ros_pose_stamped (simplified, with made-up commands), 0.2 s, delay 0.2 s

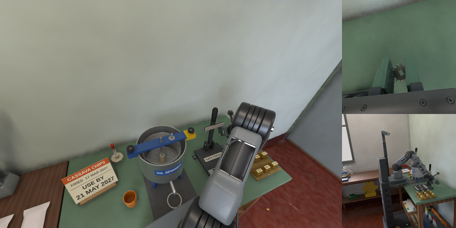R 434 -447 88, 73 -10 -68, -14 -99 -1, 21. Base. Head -27 40. Camera 16 128 749, 68 -35 -64, -45 -89 0
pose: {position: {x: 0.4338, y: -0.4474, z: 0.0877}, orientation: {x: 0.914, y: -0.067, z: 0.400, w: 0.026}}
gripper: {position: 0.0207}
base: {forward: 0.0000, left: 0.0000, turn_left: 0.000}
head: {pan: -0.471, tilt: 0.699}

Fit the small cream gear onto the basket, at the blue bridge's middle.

pose: {position: {x: 0.4421, y: -0.4506, z: 0.1673}, orientation: {x: 0.919, y: 0.057, z: 0.390, w: -0.026}}
gripper: {position: 0.0000}
